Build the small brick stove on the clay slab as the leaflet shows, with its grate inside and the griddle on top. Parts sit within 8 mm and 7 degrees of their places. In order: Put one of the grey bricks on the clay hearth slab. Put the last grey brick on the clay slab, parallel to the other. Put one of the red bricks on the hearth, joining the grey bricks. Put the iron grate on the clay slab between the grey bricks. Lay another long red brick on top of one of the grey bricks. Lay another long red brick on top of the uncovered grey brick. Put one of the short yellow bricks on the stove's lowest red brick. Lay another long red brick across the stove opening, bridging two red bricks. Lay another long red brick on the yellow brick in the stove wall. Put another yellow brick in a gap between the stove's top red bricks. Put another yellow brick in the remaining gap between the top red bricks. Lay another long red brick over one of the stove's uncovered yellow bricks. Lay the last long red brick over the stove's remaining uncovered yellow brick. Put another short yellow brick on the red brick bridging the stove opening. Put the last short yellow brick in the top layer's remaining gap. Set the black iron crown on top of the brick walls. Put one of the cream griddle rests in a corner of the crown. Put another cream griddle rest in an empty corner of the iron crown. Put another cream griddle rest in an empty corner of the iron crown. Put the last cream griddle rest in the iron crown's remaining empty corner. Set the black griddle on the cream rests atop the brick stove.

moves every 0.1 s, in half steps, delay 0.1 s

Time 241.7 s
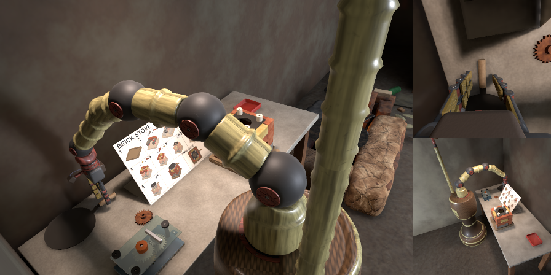C537 R371727459501600500571499429054e444593418

R502512498
hold
hold
hold
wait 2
R502496496
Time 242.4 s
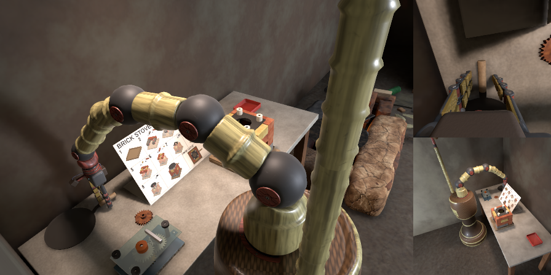C537 R372731459500600500571500429054e443595419

R502494496
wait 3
R502496498500500500460
R502496498500500500460
R502496498500500502460
hold
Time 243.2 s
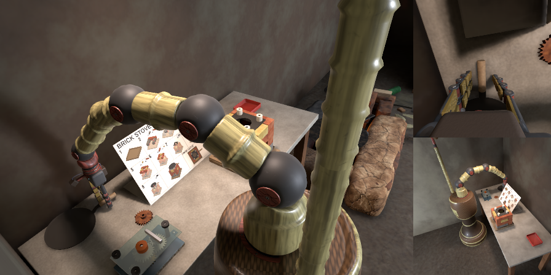C537 R372731459500600500571500429052e443595419

R502496498500500500460
R500496498500500500461
hold
hold
hold
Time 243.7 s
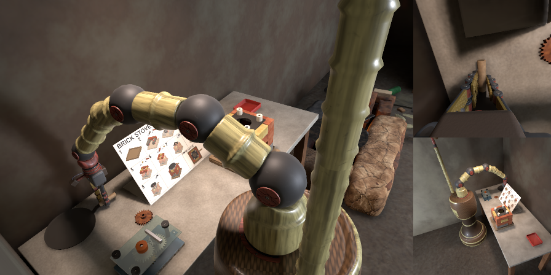C537 R371731459500600500571500429019e443595419

hold
hold
hold
R502494498
R502488498
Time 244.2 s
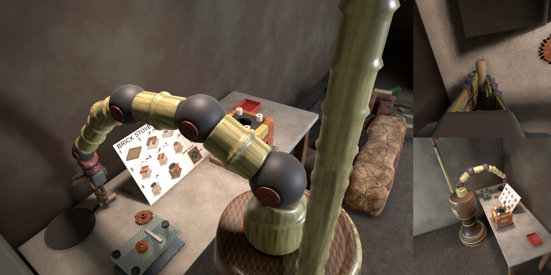C537 R371731459500600500571500429019e443595419

R502476498502500498500
R502462496
R498450496502498500500
R496438496500498500500
R498432496500498498500
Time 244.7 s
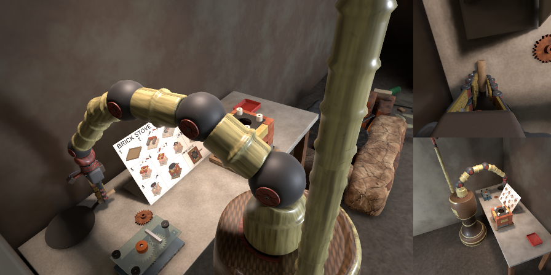C537 R371725459502600502570500429019e444591417

R497424494504498496500
R497418494507500493500
R493410491509500491500
R491410489511500489500
R490410485514500485500
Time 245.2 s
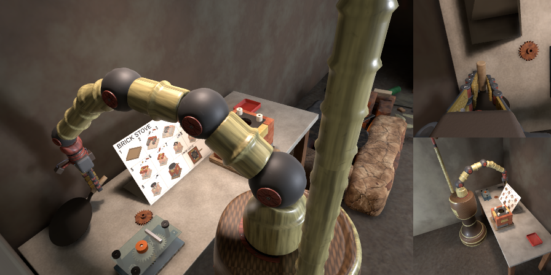C537 R370703457510599510571500429019e444579410

R488410485516500484500
R484410482518500482500
R482416480520500480500
R482424480520500480500
R482434478520500478500
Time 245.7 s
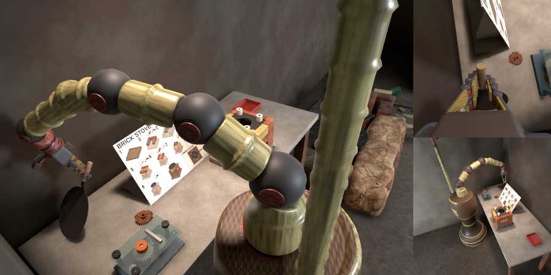C537 R366683453528592528571500429019e439578401

R480444478520500478500
R482452480522500478500
R484460480522500480500
R484462480522500480500
R490458483518500484500
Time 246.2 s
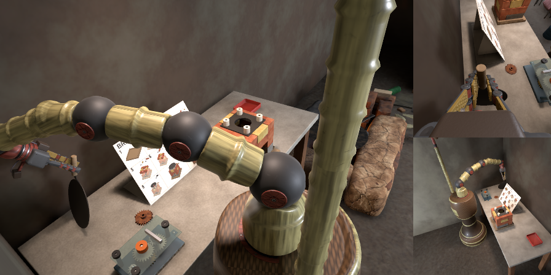C537 R361673448544578544571500429019e431589394

R495452489511500489500
R501448494506498497500
R504450496
R506458499500500502500
R506468499
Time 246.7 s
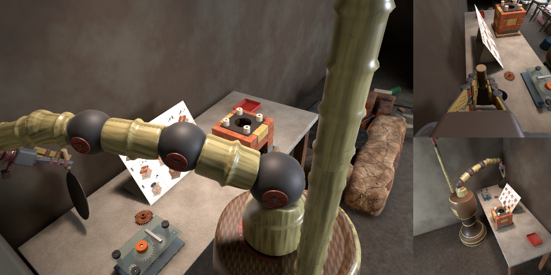C537 R359662446549571550571500430019e427595390

R506482501
hold
R506494499500500500500
R506492499
hold
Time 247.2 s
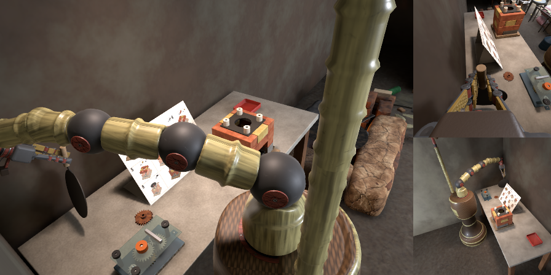C537 R359660446550571550571500429019e427595390

hold
R508482499
R508470499500500500500
R508458499
R508454499
